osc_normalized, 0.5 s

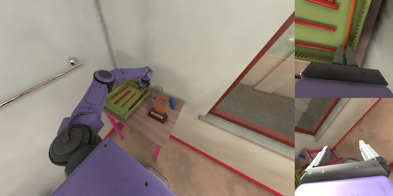R 299 -480 293, 58 -6 -81, -46 -84 -27, 94. L 609 439 34, -1 19 -98, 100 5 0, 13. Base. Head 35 49. Camera 114 44 657, 54 38 -75, 57 -82 0

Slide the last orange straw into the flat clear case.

[0.000, 0.000, 0.000, 0.000, 0.000, 0.000, -1.00, 0.006, 0.004, -0.012, 0.015, -0.023, 0.002, 0.73, 0.000, 0.000, 0.000, 0.000, 0.000]
